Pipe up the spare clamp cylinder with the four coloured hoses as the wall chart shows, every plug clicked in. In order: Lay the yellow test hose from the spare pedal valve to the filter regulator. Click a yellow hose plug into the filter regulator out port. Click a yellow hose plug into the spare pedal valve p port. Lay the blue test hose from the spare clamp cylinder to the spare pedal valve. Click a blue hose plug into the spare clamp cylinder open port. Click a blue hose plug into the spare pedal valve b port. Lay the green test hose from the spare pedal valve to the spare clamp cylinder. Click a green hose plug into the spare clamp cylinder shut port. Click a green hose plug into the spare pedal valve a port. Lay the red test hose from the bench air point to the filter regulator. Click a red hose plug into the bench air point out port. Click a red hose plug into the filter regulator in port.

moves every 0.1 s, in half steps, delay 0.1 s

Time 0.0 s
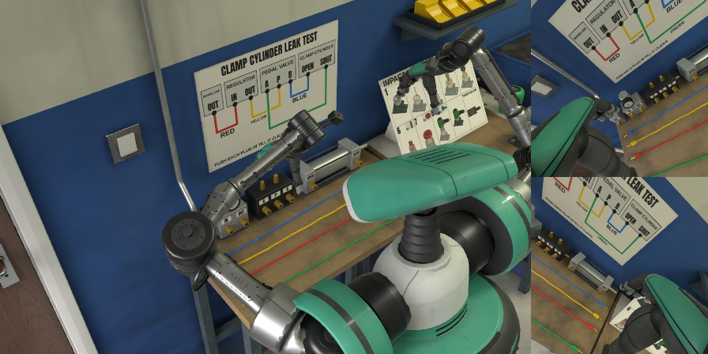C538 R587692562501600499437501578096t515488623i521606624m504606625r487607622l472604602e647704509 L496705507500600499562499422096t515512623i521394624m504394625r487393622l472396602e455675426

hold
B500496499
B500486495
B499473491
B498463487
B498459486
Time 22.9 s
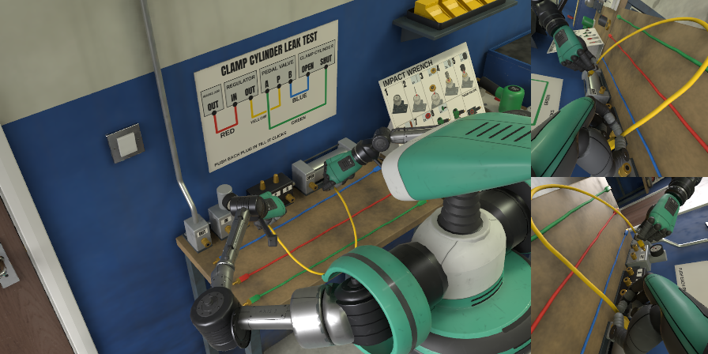C538 R533763566477588541412500452000t518538607i519554609m507546562r490543555l478542550e641700535 L483766531473589537419500441000t518461607i519447609m507454562r490457556l478458551e464719419

L481544492493490495500m500501501
L482542494493492495500
L482538497493492495500
L487530501
L488522503498496499500
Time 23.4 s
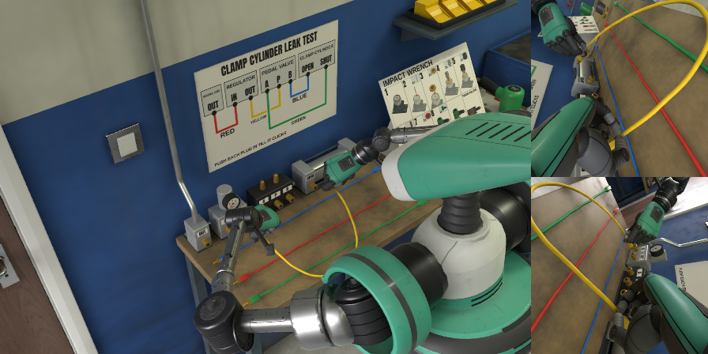C538 R533763566477588541412500452000t518538607i519554609m507546562r490543555l478542550e641700535 L479776530474592531424500435000t518461607i519447609m507455563r490457556l478458551e465722419

L492512504e503498507
L498504503e499494504
L500500500500500500500
hold
hold
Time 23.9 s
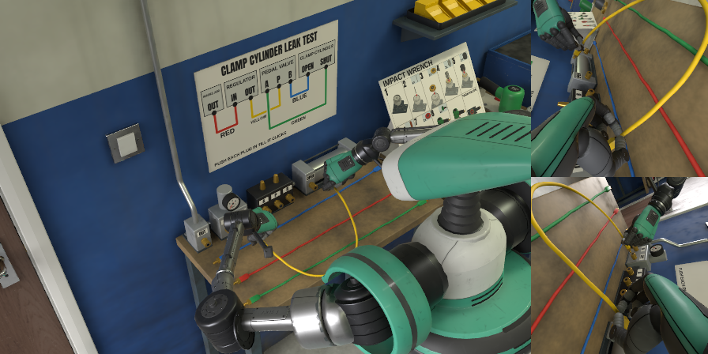C538 R533764566477588541412500452000t518538607i519554609m507546562r490543555l478542550e641700535 L478779530474592530424500434000t518461607i519447609m507455563r490457556l478458551e465722420

hold
L500498500
L502496501
hold
hold
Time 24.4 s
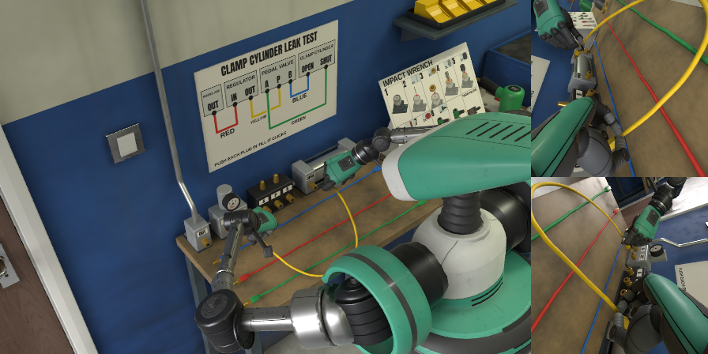C538 R533763566477588541412500452000t518538607i519554609m507546562r490543555l478542550e641700535 L478779530474592530424500434000t518461607i519447609m507455563r490457556l478458551e465722420

hold
hold
hold
hold
hold
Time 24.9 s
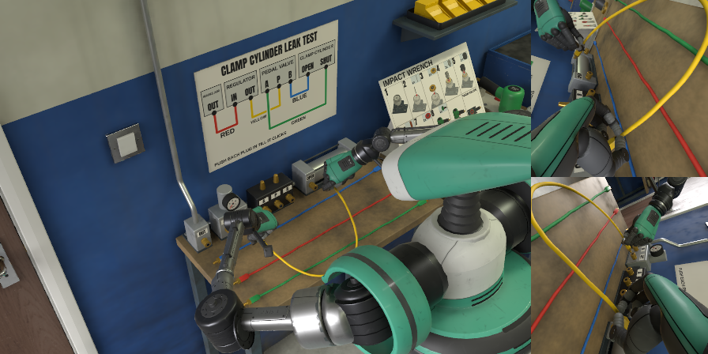C538 R533763566477588541412500452000t518538607i519554609m507546562r490543555l478542550e641700535 L478778530474592530424500435000t518461607i519447609m507455563r490457556l478458551e465722420

hold
hold
hold
hold
hold
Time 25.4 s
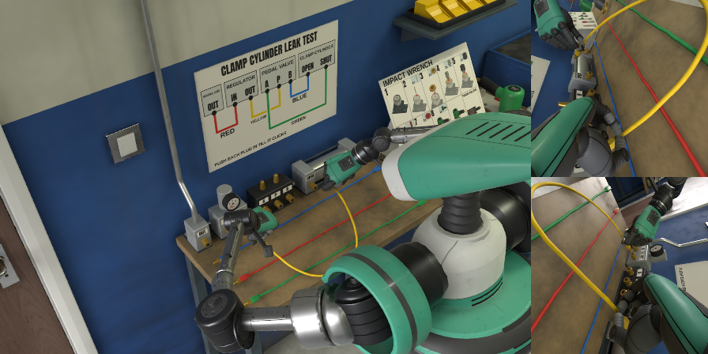C538 R533763566477588541412500452000t518538607i519554609m507546562r490543555l478542550e641700535 L478778530474592530424500435000t518461607i519447609m507455563r490457556l478458551e465722420

hold
hold
L498498503
L497496505
L495496507
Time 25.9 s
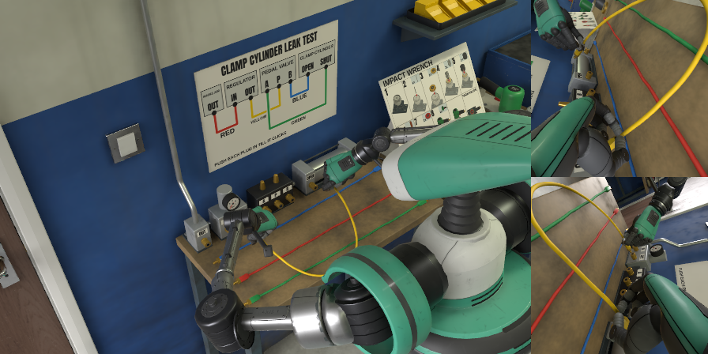C538 R533763566477588541412500452000t518538607i519554609m507546562r490543555l478542550e641700535 L478778531474592530424500434000t518461607i519447609m507455563r490457556l478458551e465722420

L494496508
L494498508
L494498508
L495500507
L494498505
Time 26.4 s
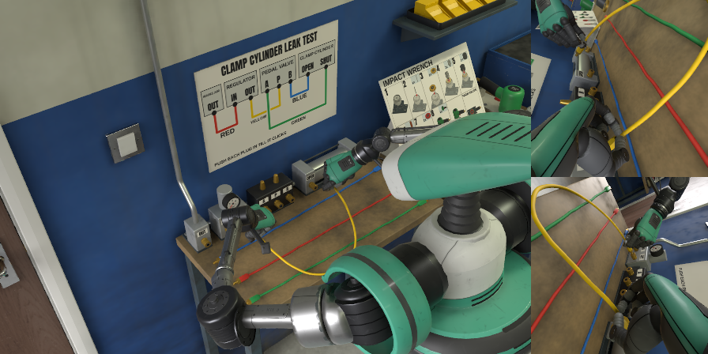C538 R533763566477588541412500452000t518538607i519554609m507546562r490543555l478542550e641700535 L476778533474592530424500435000t518461607i519447609m507455563r490457556l478458551e466722422

hold
Lt501485491i503514490
Lt502483489i504516488
Lt502480487i504519486
Lt503478485i505520484
L498498503t504475481i506523480
L495498504t504474480i506524479
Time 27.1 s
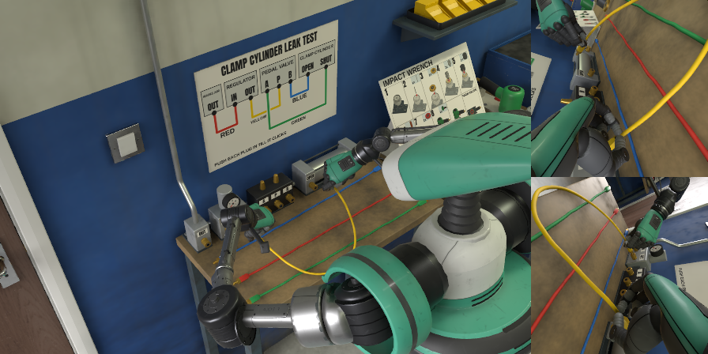C538 R533763566477588541412500452000t518538607i519554609m507546562r490543555l478542550e641700535 L476778533474592530424500435000t518461607i519447609m507455563r490457556l478458551e466722423

L493498507i506524480
L489498509
L489498512
L486500512
L488500513
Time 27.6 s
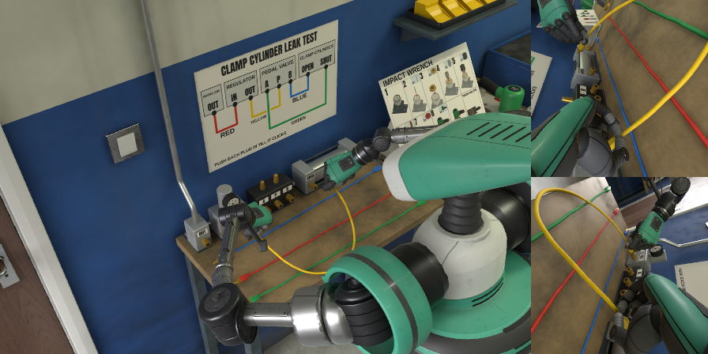C538 R533763566477588541412500452000t518538607i519554609m507546562r490543555l478542550e641700535 L475778534474592530424500435000t518461607i519447609m507455563r490457556l478458551e467722424

L485498514
L484498516
L483498517
L479498519
L478498521
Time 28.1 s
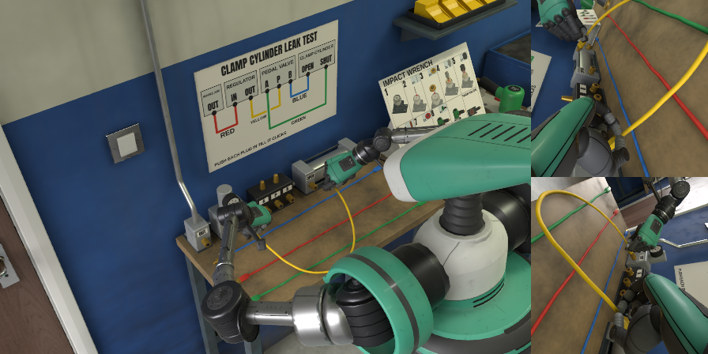C538 R533763566477588542412500452000t518538607i519554609m507546562r490543555l478542550e641700535 L474778536474592530424500435000t519461607i519447608m507455563r490457556l478458551e468722426

L480500520t503475481
L475498524
R495504504 L471498526
R495504507 L497504505500500500500i505523482
hold
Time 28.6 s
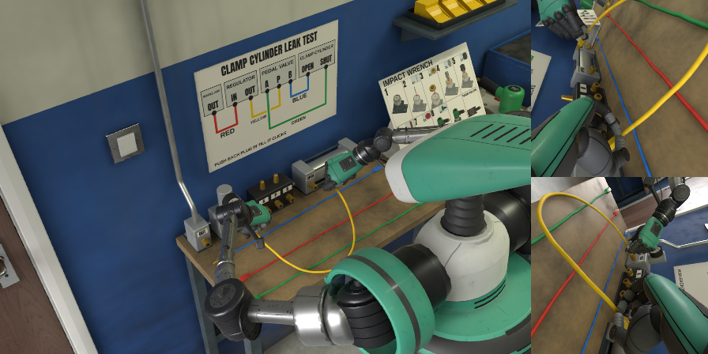C538 R533763565477588542412500452000t518538607i519554609m507546562r490543555l478542550e641700535 L473778536475592529424500435000t519461606i519447607m507455563r490457556l478458551e468723428

hold
hold
L494500505
hold
L495502507
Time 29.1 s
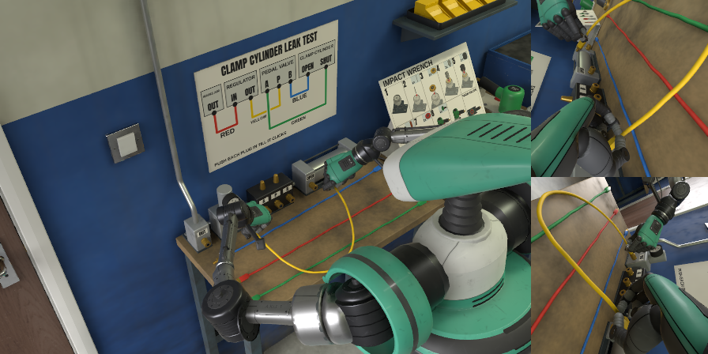C538 R533763566477588541412500452000t518538607i519554609m507546562r490543555l478542550e641700535 L474778536475592529424500436000t519461606i519447608m507455563r490457556l478458551e468723427

L500502500
L503502495
L509502491
L510502490i506523480
hold
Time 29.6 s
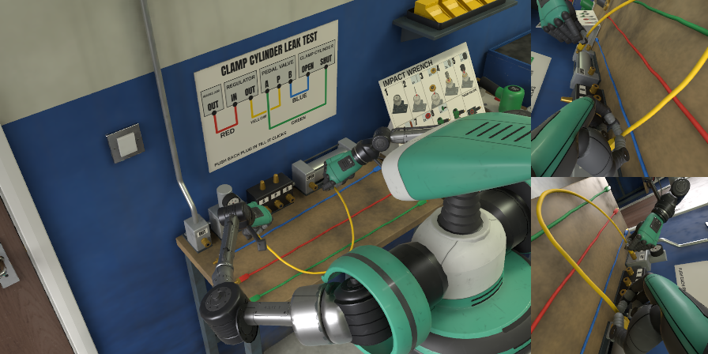C538 R533763566477588541412500452000t518538607i519554609m507546562r490543555l478542550e641700535 L475778535474592530424500435000t518461607i519447609m507455563r490457556l478458551e467723425

hold
hold
L507502497
L504502501t503479485i505519485m500500502r500500502l500501501
L502502501t501493494i502505494m500503504r500503503l501501503
R500500497 Lt499506499i499493498m500501506r500502505l501503506
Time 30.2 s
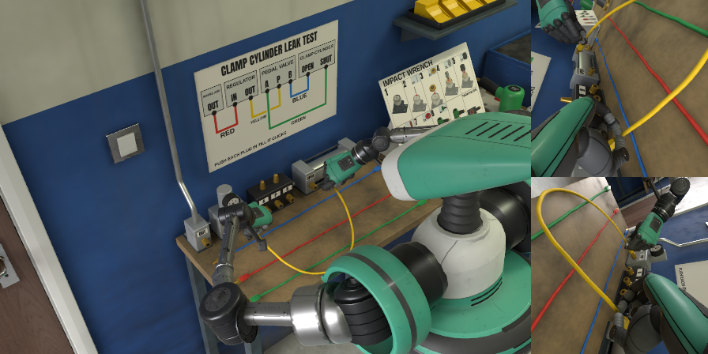C538 R533763566477588541412500452000t518538607i519554609m507546562r490543555l478542550e641700535 L475778535475592529424500435000t518461607i519447609m507455563r490457556l478458551e467723425

R488500489500498500500 L504500498t499509500i499490499m500500509r500502508l500502505
R472500480 L505494496t499510501i498490500l500501503
R459500471500496500500 L503486495i499495501m499500505r500500504l500500502
R453500466500494500500 L501476496t500501500r500500502l501500502
R446500462500494500500 L502464497i500501500m500500501
